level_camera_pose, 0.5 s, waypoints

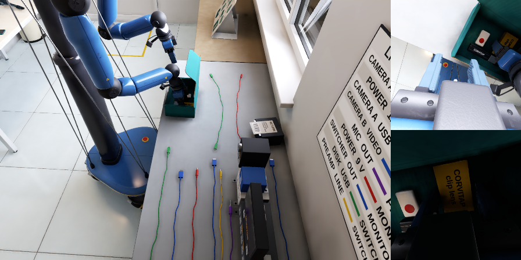R -49 959 1016, 26 97 -3, -9 -1 -100, 65. L -112 776 1186, 26 97 5, 19 0 -98, 47. Base. Camera 1720, 1 75 66, 100 -1 0
R488740504526597497491499400065 L472694547526597505519500402047 B500500500

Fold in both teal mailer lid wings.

R488718504
